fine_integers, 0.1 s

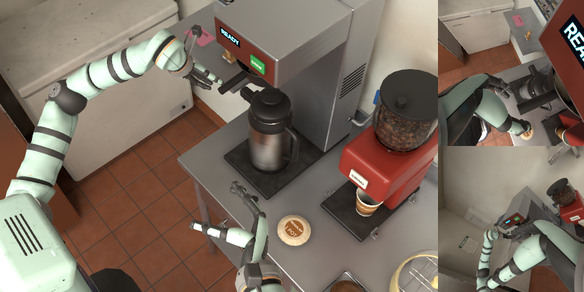R 304 -169 1676, -21 98 2, 95 21 -25, 81, tips 13 -10 103, 18 89 104, 3 90 105. L 589 225 1437, 55 -56 -62, 0 -74 67, 58, tips 13 -4 104, 18 -76 106, 3 -74 105. Camera 133 -454 2291, 32 49 -81, 77 -63 -7
30432,-16936,167608,-11685,-11132,-8691,8060,1260,-1034,10330,1784,8899,10428,338,8963,10528,58921,22535,143661,23223,2728,6930,5838,1324,-377,10429,1798,-7596,10572,346,-7355,10549

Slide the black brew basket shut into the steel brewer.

30413,-16935,167619,-11692,-11136,-8692,8060,1258,-1031,10331,1785,8896,10429,337,8961,10529,54349,23068,144723,23232,2725,6837,6039,1332,-205,10445,1797,-7502,10470,347,-7596,10491
